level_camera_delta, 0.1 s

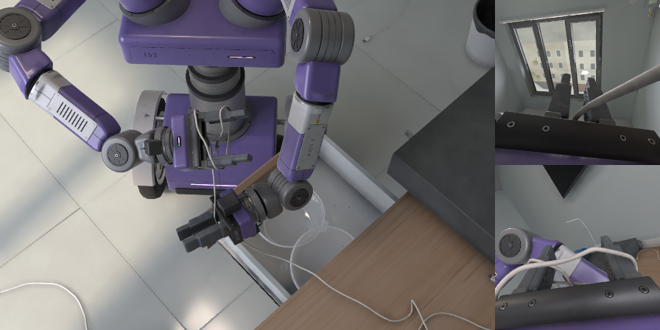R -35 975 611, 96 -27 -4, 6 37 -93, 66. L -145 1150 496, -88 0 -47, 45 -27 -85, 22. Camera 1410, -2 87 49, 100 3 0

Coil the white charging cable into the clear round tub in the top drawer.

R501501500549488499501 L500500500
